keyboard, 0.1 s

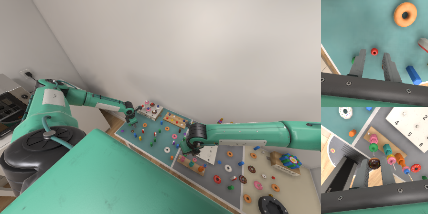R 152 603 206, 0 100 0, 95 0 31, 22. L -218 757 481, 1 100 1, 54 0 -84, 33. Base. Camera 790, 0 75 67, 100 0 0

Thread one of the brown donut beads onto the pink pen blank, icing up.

R> a1 f1 w2 x9
